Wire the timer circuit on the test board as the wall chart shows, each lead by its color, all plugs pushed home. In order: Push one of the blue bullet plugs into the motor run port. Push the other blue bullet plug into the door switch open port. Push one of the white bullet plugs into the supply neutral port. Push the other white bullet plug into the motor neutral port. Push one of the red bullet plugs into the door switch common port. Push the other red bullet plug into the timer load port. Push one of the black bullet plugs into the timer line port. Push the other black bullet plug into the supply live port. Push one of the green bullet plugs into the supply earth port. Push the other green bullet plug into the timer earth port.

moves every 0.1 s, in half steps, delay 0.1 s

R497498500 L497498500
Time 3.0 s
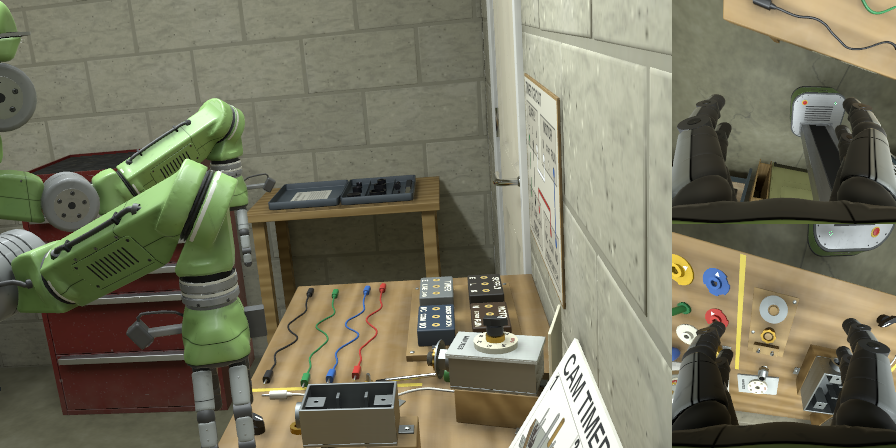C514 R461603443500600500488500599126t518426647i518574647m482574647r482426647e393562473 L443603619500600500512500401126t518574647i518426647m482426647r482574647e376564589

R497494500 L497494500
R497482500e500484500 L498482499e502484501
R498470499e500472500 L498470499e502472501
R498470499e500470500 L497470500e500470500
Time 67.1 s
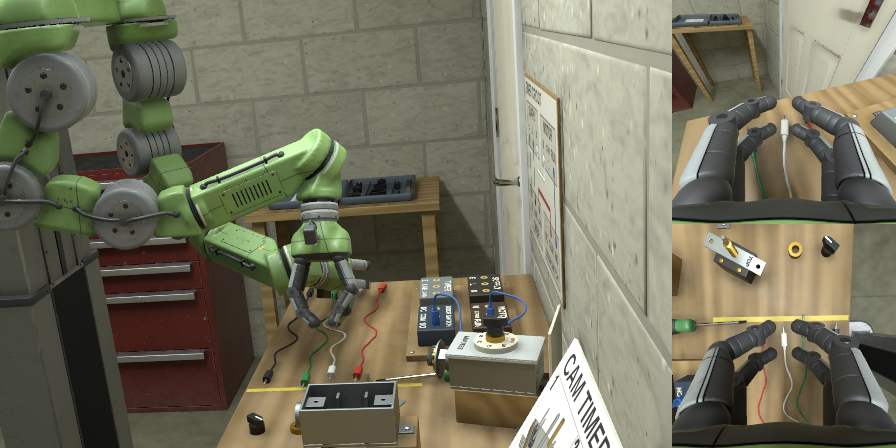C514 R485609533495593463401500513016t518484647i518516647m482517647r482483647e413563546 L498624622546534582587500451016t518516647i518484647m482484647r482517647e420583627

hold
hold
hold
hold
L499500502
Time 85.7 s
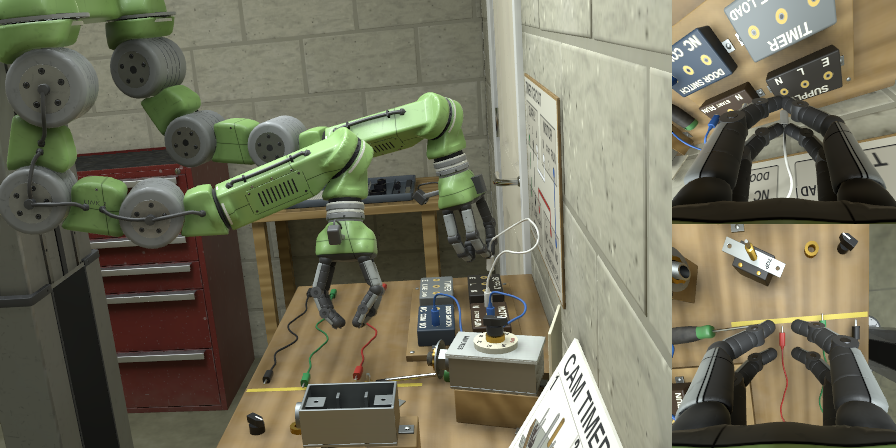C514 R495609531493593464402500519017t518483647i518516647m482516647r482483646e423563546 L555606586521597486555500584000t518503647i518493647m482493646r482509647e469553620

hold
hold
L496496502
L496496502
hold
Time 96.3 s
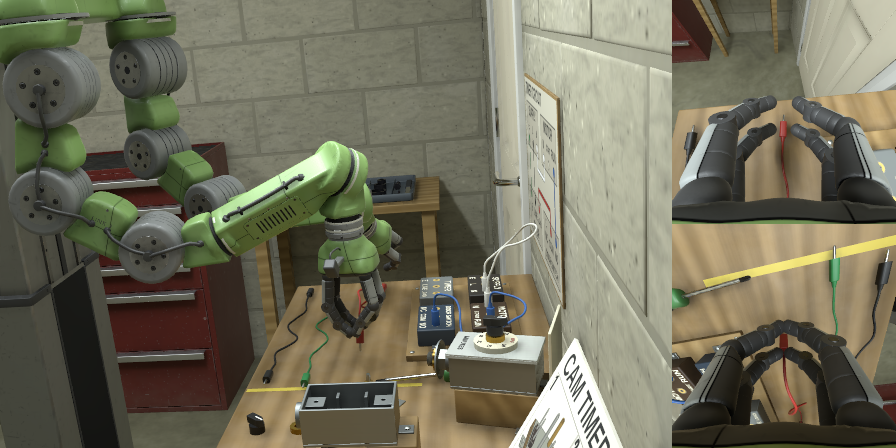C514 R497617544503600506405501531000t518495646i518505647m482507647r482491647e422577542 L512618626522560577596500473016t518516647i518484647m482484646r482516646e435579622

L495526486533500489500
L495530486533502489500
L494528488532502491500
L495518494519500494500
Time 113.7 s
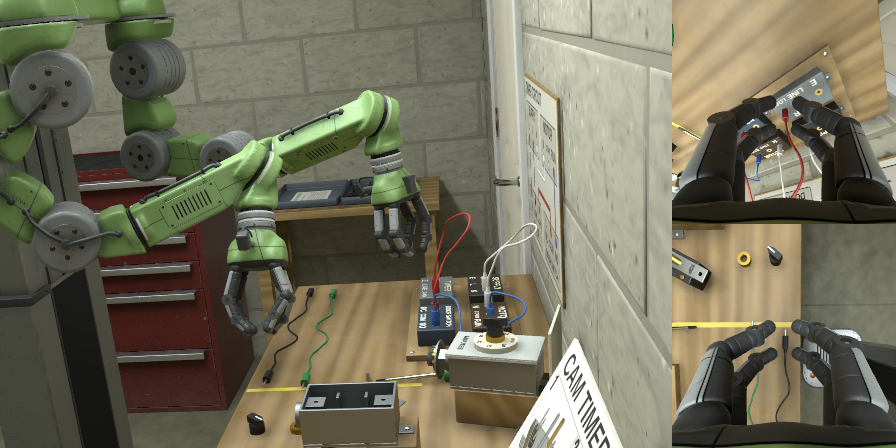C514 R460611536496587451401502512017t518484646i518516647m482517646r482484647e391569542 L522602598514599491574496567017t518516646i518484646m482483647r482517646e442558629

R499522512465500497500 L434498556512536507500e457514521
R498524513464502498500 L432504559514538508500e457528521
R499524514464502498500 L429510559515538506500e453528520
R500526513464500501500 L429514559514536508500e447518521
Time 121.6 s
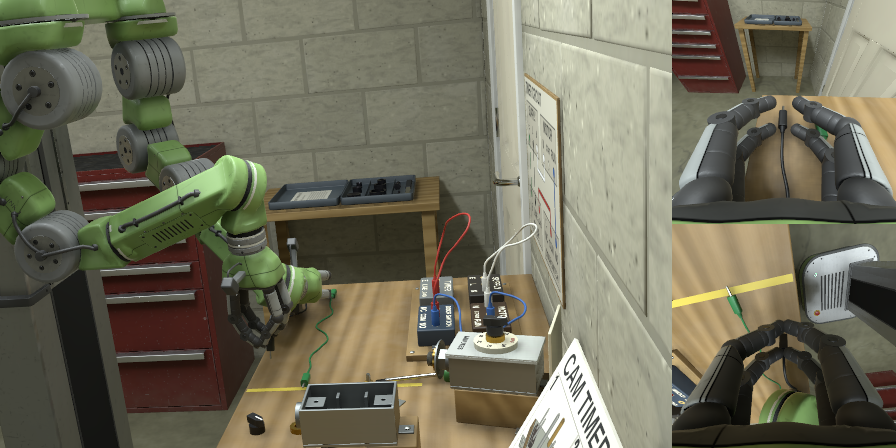C514 R460617542503599510405500531000t518495647i518505647m482506647r482491647e384572544 L475628628514534593599500485017t518516646i518484646m482483647r482517646e424569621

hold
Lt500497500i500502500m500503500r500498500
Lt500495500i500504500m500505500r500495500
Li500504500
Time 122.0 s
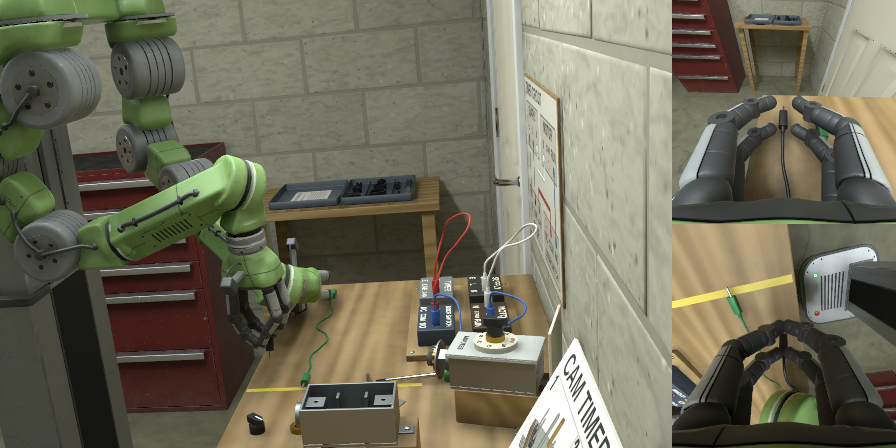C514 R460617542503599510405500531000t518495647i518505647m482506647r482491647e384572544 L475628628514534593599500485015t518515646i518484646m482484647r482516646e424569622

Lt500495500i500505500m500506499r500495500
Lt500495500i500505500m500507499r500495500
Lt500495500m500507499r500495500
Lt500495500i500505500r500495500
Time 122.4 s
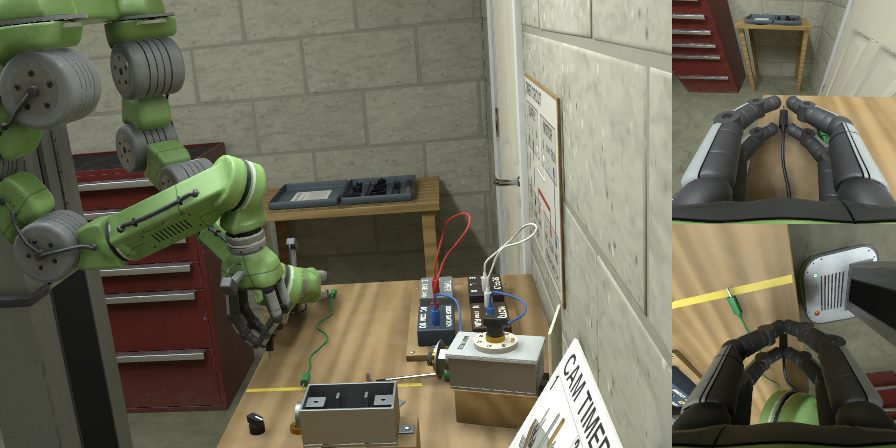C514 R460617542503599510405500531000t518495647i518505647m482506647r482491647e384572544 L474628628514534593599500485001t518508646i518490646m482487647r482510647e424569621

Lt500496500i500505500m500507499r500495500
Li500505500m500507499
L499492502t500498499i500503499m500505498r500497499
L499480504497500500500t500497498i500505497m500508496r500495497
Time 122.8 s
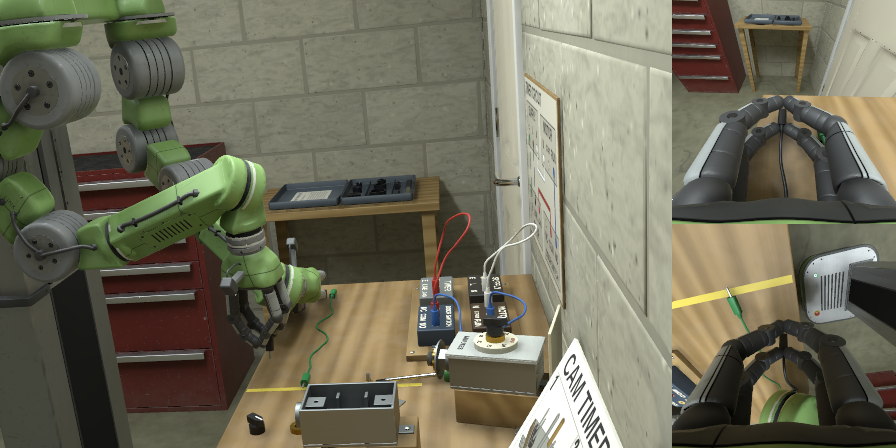C514 R460617542503599510405500531000t518495647i518505647m482506647r482491647e384572544 L474628628514534593599500486000t518506647i518493647m482488648r482508648e424569622

L501464506489500502500t500493497i500509495m500511495r500490495
L499456504483500503500t500490496i500513494m500515494r500486494
L498468503487500500500t500489495i500514493m500516493r500485493
Lt500489495i500515493m500517493r500484493
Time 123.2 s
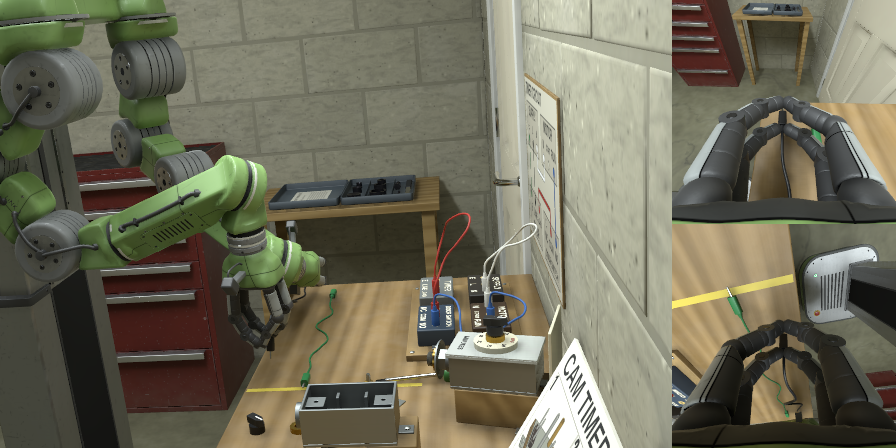C514 R460617542503599510405500531000t518495647i518505647m482506647r482491647e384572544 L475621628513542590599500485000t518504646i518493646m482490647r482507647e420565626

Li500517492m500518492r500483492
Lt500488494i500518491m500519491r500481491
Lt500487493i500519490m500520490r500480490
Lt500486493i500520490m500521489r500479489
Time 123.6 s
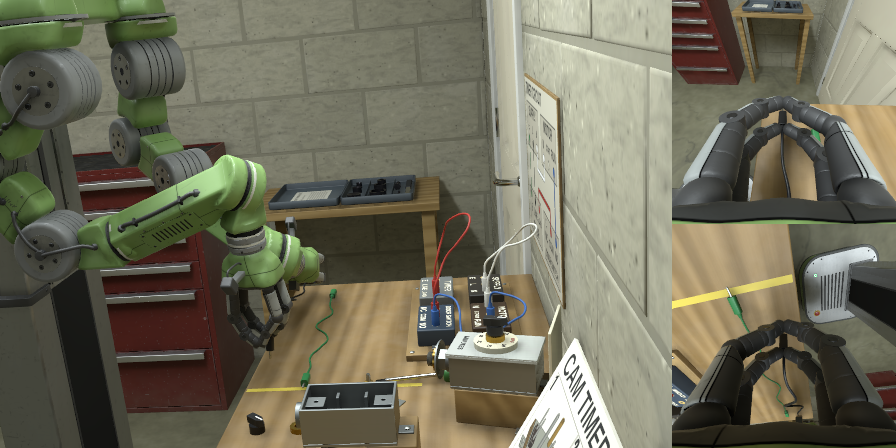C514 R460617542503599510405500531000t518495647i518505647m482506647r482491647e384572544 L475621628513542590599500485000t518504646i518493646m482490647r482506647e420565626

hold
hold
R499500502
hold
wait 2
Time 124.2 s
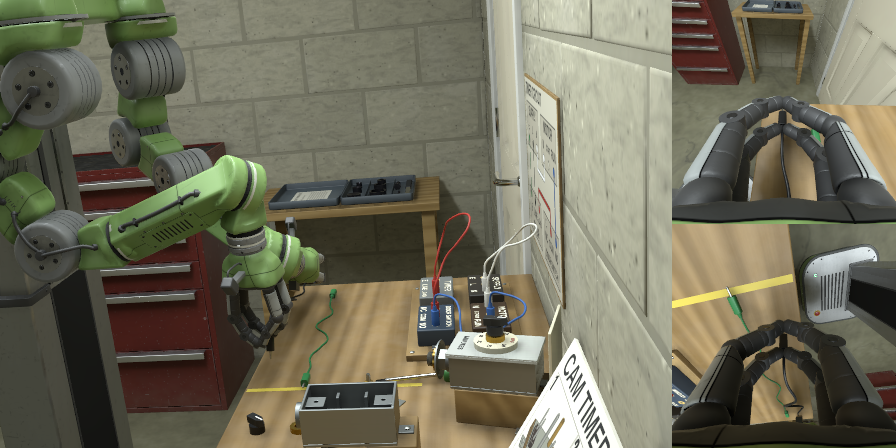C514 R460617542503599510405500531000t518495647i518505647m482506647r482491647e384572544 L475621628513542590599500485000t518504646i518493646m482490647r482506647e420565626

hold
hold
hold
hold
hold
R499498502
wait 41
L506492502488492496500
L513484502476484489500
L516480505472480487500
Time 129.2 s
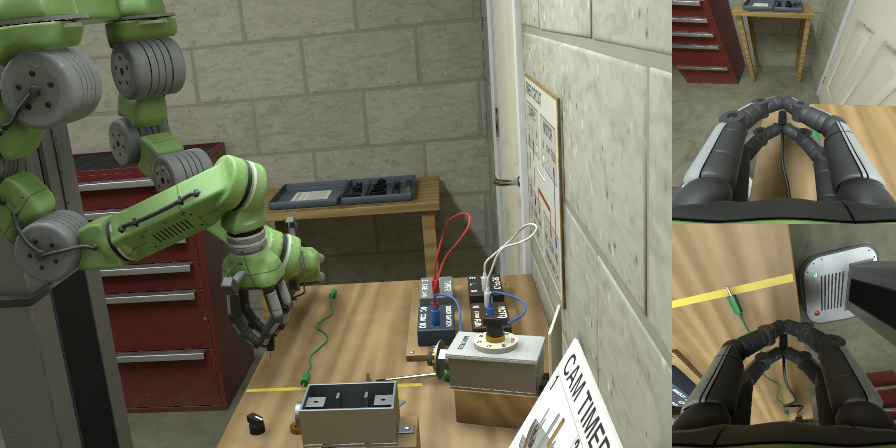C514 R460617542503599510405500531000t518495647i518505647m482506647r482491647e384572544 L476620628511547588599497489000t518504646i518493646m482490647r482506647e420564628

R500498500500502500500 L516480505472480487500
R507494500501512498500 L516480505472480487500e496498515
R516490499502522497500 L515480504472480487500
R521486498504526498500 L515482504472480487500
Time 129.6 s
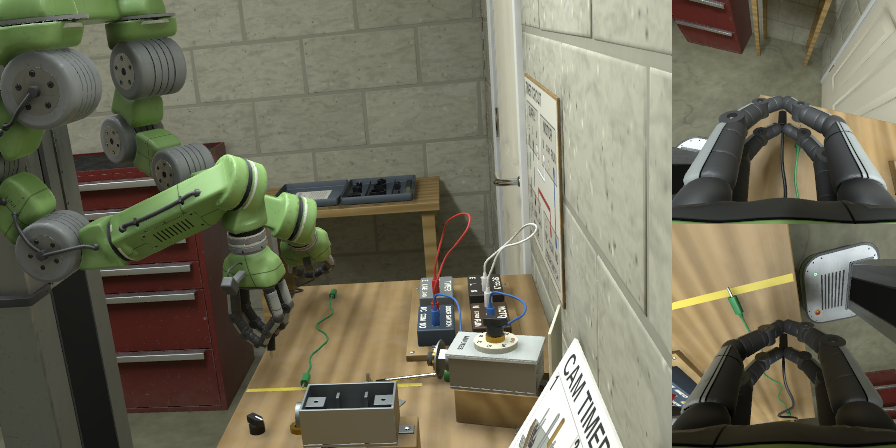C514 R461616542504599510407500536000t518495647i518505647m482506647r482491647e385574544 L479616629504563577599487506000t518504646i518493646m482490647r482506647e420562631

R527484500504526498500 L518482503472480487500
R537482510502526497500 L520484500472480487500
R548480523502524497500 L524484498472480487500
R555478533501520498500 L532482494472480487500
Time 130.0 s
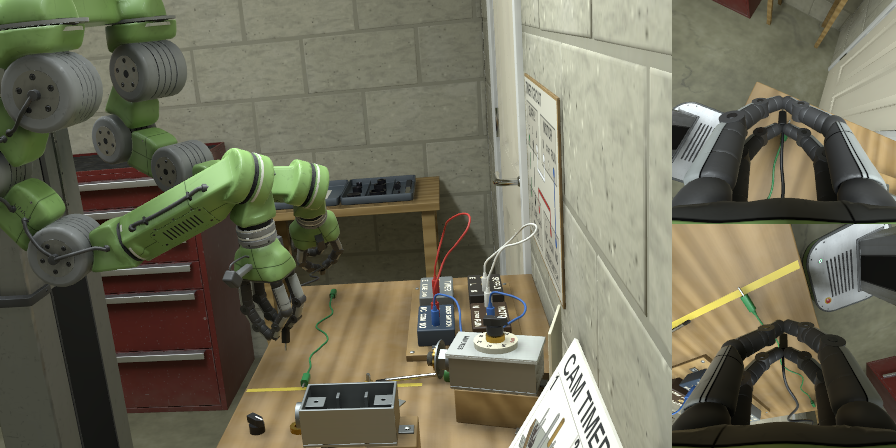C514 R469613543508599512415501553000t518495647i518505647m482506647r482491647e392575543 L483613628500578563595481524000t518504646i518493646m482490647r482506647e420561633

R557478537501516498500 L540484490472480487500
R557476540501514498500 L552484484471480486500
R557478540501512498500 L561484478471482486500
R559478541502510497500e560488507 L570484472472482487500
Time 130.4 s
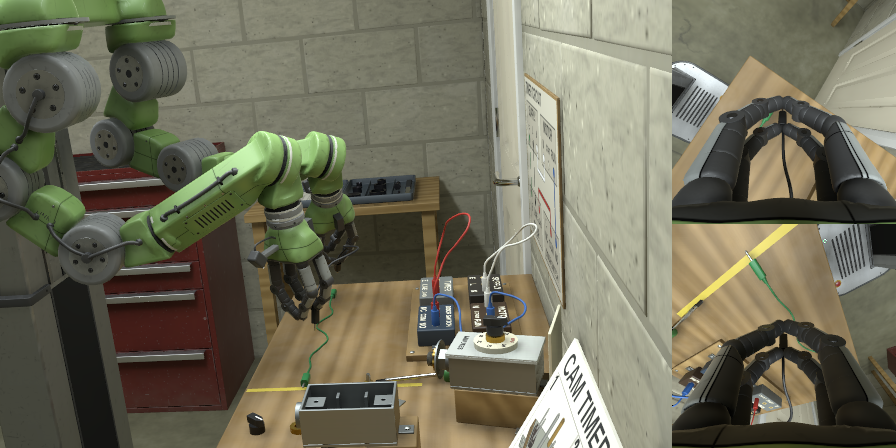C514 R479609550510599511421501562000t518495647i518505647m482506647r482491647e402575543 L491611626500588548589479539000t518504646i518493646m482490647r482506647e424560632

R558478543502508497500 L578486465474482488500
R557476544502508497500 L583486462474482488500
R558478543501508498500 L586486461475484487500
R556478542501508498500 L587488460477486488500
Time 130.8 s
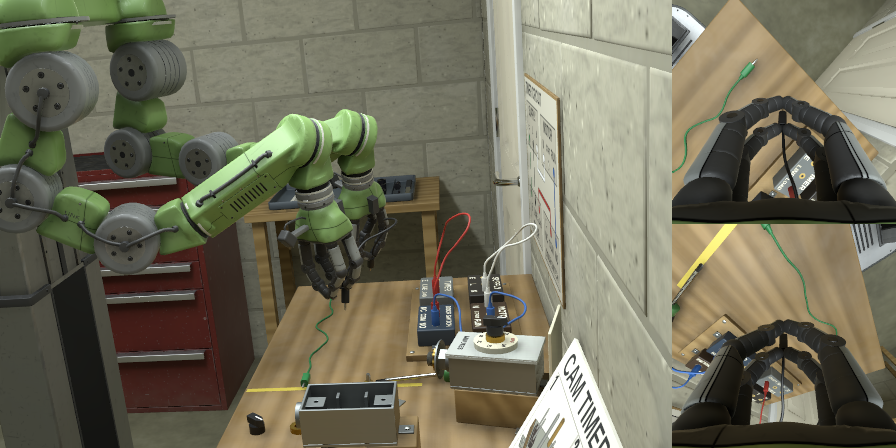C514 R494604560511599511426501568000t518495647i518505647m482506647r482491647e418571546 L510608617502596528580482557000t518504646i518493646m482490647r482506647e439557628

R556478542501508498500 L587488460478486489500
R556478542502508497500 L584488460478484489500
R558478543502508497500 L585488459477484488500
R557480544501508498500 L585490459475484487500
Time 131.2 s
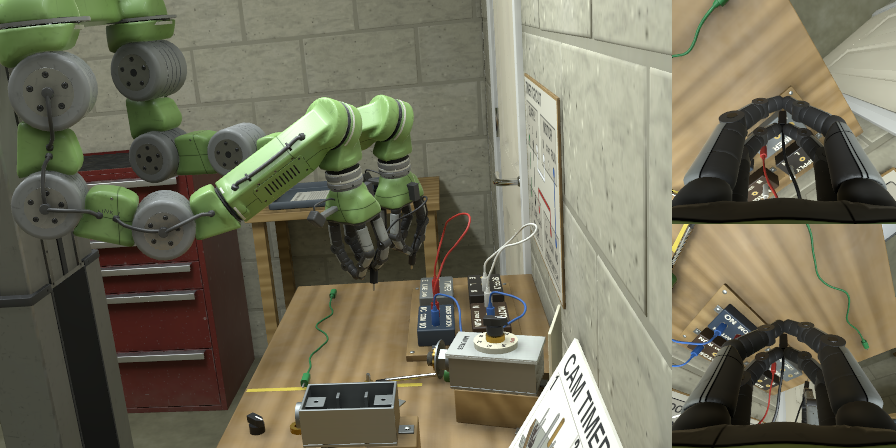C514 R507600569513599511431500572000t518495647i518505647m482506647r482491647e430568550 L529606609507599513572486568000t518504646i518493646m482490647r482506647e454553625

R556480542501510498500 L585492459475484487500
R555484540502510497500 L581496461475484487500
R551488535502510497500 L576500464474482485500
R541494528502510497500 L561504471475482487500
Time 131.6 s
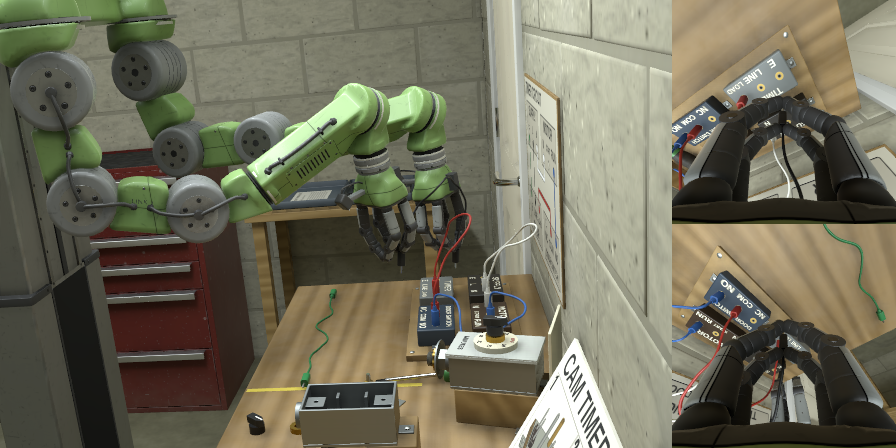C514 R519597578514598511436500577000t518495647i518505647m482506647r482491647e442564555 L547605600514599497562494578000t518504646i518493646m482490647r482506647e465549624

R529496521502508497500 L545504479478486486500
R513498510501506498500 L522504487487492490500
L504502495
hold
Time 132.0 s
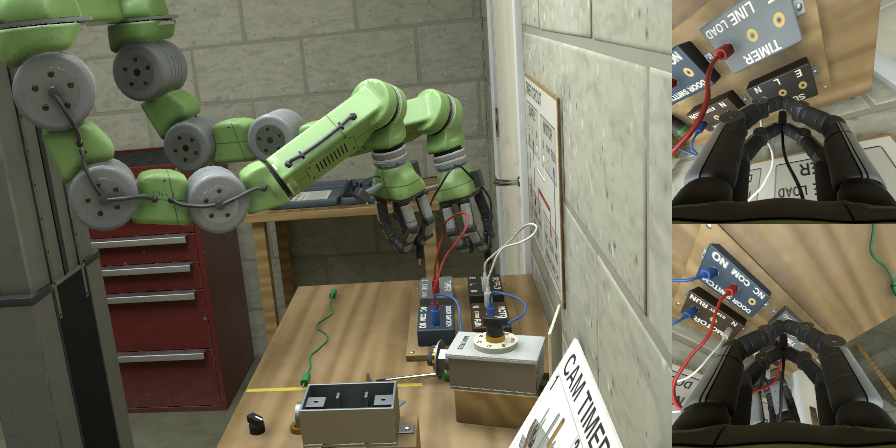C514 R525596582515598511440500580000t518495647i518505647m482506647r482491647e445563556 L556606596522597486554500584000t518504646i518493646m482490647r482506647e468550625

hold
hold
hold
hold
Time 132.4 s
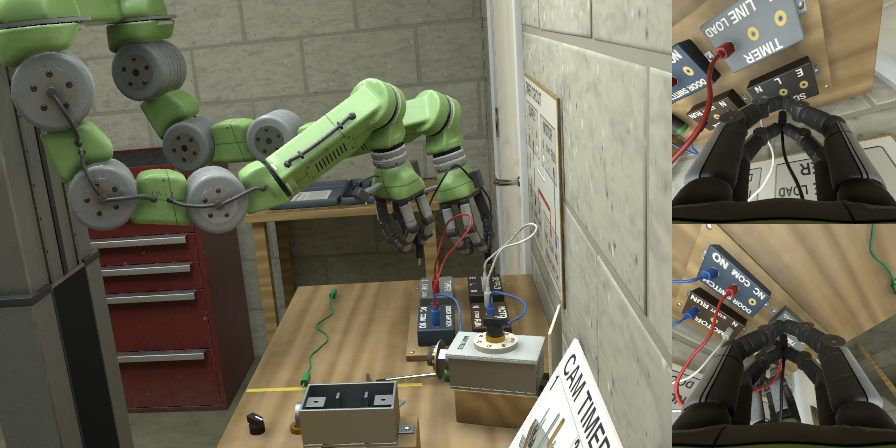C514 R525596582515598511440500580000t518495647i518505647m482506647r482491647e445563556 L556606596522597486555500584000t518504646i518493646m482490647r482506647e468550625

hold
hold
hold
hold
hold
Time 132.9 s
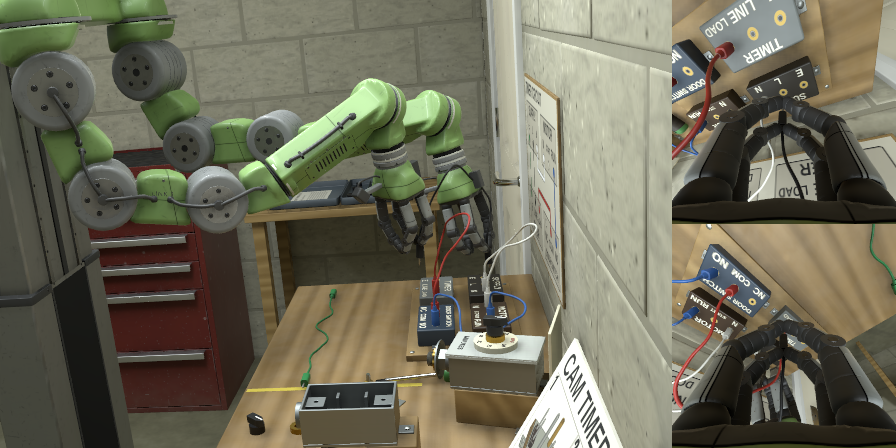C514 R525596582515598511440500580000t518495647i518505647m482506647r482491647e445563556 L556606596522597486555500584000t518504646i518493646m482490647r482506647e467550625

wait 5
L491512506500500503500
L484524508502500507500
L487528508
L493522502
